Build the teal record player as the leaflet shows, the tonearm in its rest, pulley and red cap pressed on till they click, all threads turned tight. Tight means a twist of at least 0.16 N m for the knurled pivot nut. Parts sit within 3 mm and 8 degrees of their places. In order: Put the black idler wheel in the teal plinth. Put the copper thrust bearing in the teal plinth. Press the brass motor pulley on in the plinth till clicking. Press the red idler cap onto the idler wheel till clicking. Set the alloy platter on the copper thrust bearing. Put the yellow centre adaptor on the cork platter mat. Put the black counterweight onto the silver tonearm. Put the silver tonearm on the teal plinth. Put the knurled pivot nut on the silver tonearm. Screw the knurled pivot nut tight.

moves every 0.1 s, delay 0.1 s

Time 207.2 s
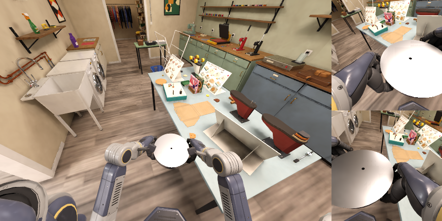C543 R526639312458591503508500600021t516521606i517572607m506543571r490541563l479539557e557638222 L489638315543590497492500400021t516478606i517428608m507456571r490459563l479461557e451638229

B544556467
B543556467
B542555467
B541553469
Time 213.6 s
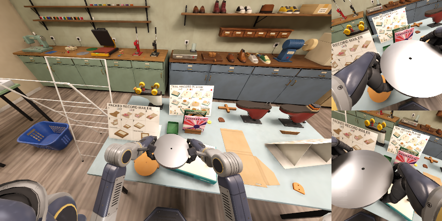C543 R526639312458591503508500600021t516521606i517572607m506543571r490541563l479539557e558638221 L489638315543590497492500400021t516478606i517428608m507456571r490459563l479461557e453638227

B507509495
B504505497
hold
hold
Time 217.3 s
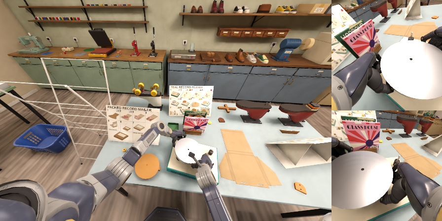C543 R550681319473591533578500562027t515518607i516576608m506543572r490541564l479539558e556634207 L527681349527590467422500438027t516482607i516424607m507456572r490459564l478460558e453625285

R501505499 L501505499
R500505499 L500505499
R500505499 L499505499
hold
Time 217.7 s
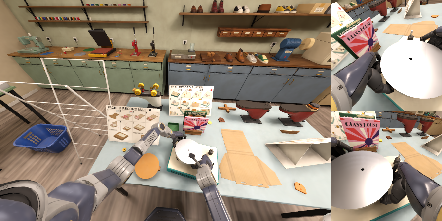C543 R551684319473591533578500562027t515518607i516576608m506543572r490541564l479539558e556634207 L527684349527590467422500438028t516482607i516424607m507456572r490459565l479461559e454625285

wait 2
R499499499
hold
L499498498
hold
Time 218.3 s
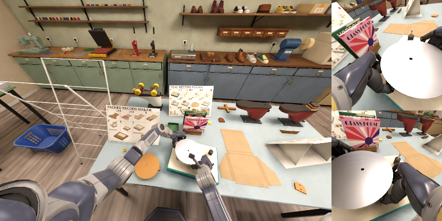C543 R551684319474591533578500562027t515518607i516576608m506543572r490541564l479539558e556634207 L527684349527590467422500438028t516482607i516424607m507456572r490459565l479461559e454625285

hold
hold
R499504499 L500504499501500500500
R499510498 L500510499
R499512499 L500513499
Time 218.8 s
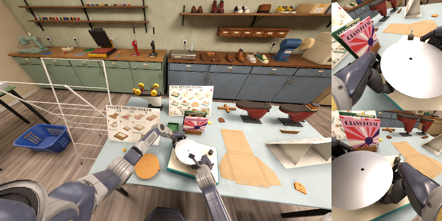C543 R551686319474591533578500562027t515518607i516576608m506543572r490541564l479539558e556634207 L527685348527591467422500438028t516482607i516424607m507456572r490459565l479461559e455625285

R500512499 L500511499
R501508498 L499508500
R501504496 L498504501
R502501496 L497500501
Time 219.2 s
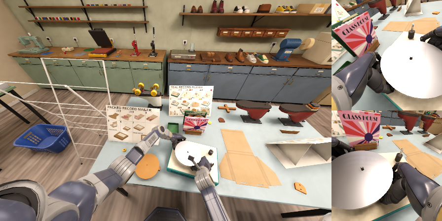C543 R551690319473591533578500562027t515517607i516576608m506543572r490541564l479539558e556634207 L527690349527591467422500438028t516482607i516424607m507456572r490459565l479461559e456624286

R502499496 L497499501
R502499496 L497498502
R501499497 L498498502
R501499497
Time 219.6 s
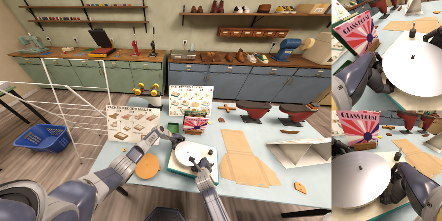C543 R552691318474591533578500562028t515517607i516577608m506543572r490541564l479539558e556634206 L526690350527591467422501438028t516483607i516423607m507456572r490459565l479461559e456623286

R501499497t501499500i500501500m500500502r500500502l500500501 L498499500t500501500i500499500m500500502r500500502l500500501
R501499497 L498499500
Rl500500501 L498499501
R500499498t501499500 Lt500501500
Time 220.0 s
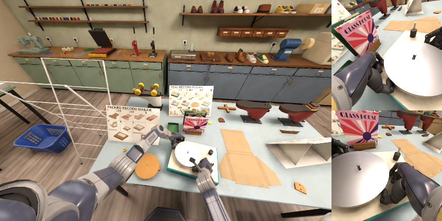C543 R552690317474591533578500562028t515517607i516577607m506543574r490541566l479539559e556634206 L526690351527591467422501438029t516483607i516423607m507457574r490459566l479461559e456623287

R501500498 L498499500
R501500498
hold
hold
